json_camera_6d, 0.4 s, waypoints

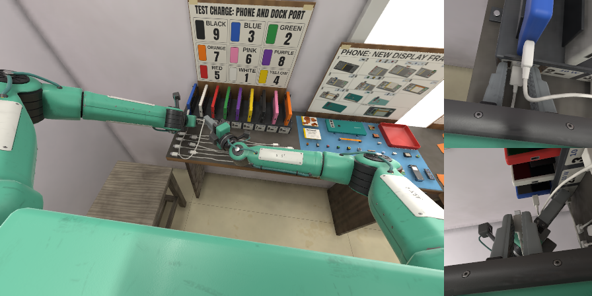R -59 -113 723, -60 -65 48, 0 59 81, 11. L -153 -126 834, 10 -11 99, 99 11 -9, 27. Base. Camera 632, 0 -59 -81
{"right": {"position": [-0.059, -0.113, 0.723], "rotation": [0.804, -0.483, 0.348, 0.004, 0.589, 0.808], "gripper": 0.011}, "left": {"position": [-0.153, -0.126, 0.834], "rotation": [0.100, -0.987, -0.123, 0.990, 0.112, -0.090], "gripper": 0.027}, "base": [0.000, 0.000, 0.000]}

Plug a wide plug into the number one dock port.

{"right": {"position": [-0.059, -0.113, 0.723], "rotation": [0.804, -0.483, 0.348, 0.004, 0.590, 0.808], "gripper": 0.000}, "left": {"position": [-0.162, -0.130, 0.709], "rotation": [-0.134, -0.981, -0.139, 0.983, -0.149, 0.108], "gripper": 0.028}, "base": [0.000, 0.000, 0.000]}
